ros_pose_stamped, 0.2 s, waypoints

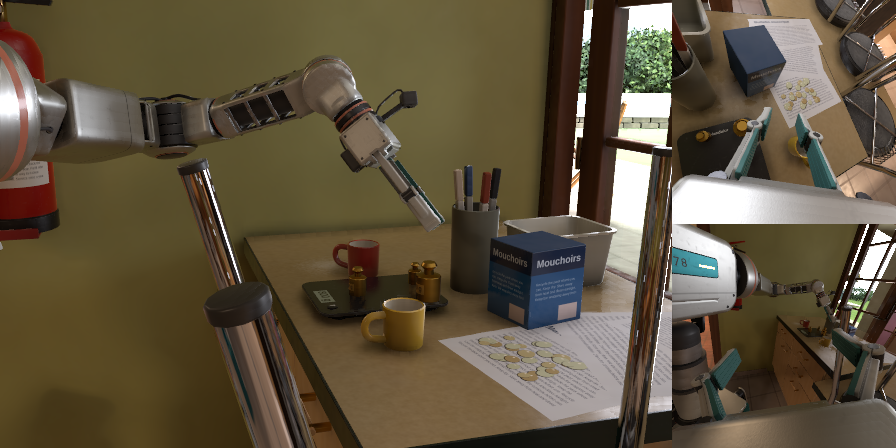R 467 -67 272, -39 92 -7, 85 39 37, 144. L 551 678 172, 66 4 -75, 26 -95 18, 43. Camera 970 -325 421, -49 84 -23, 86 50 0
right_pose: {position: {x: 0.4666, y: -0.0667, z: 0.2717}, orientation: {x: -0.282, y: -0.675, z: -0.477, w: 0.488}}
right_gripper: {position: 0.1439}
left_pose: {position: {x: 0.5509, y: 0.6777, z: 0.1720}, orientation: {x: 0.921, y: 0.157, z: 0.353, w: 0.039}}
left_gripper: {position: 0.0428}

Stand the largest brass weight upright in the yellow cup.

left_pose: {position: {x: 0.5407, y: 0.7053, z: 0.1560}, orientation: {x: 0.934, y: 0.207, z: 0.289, w: -0.029}}
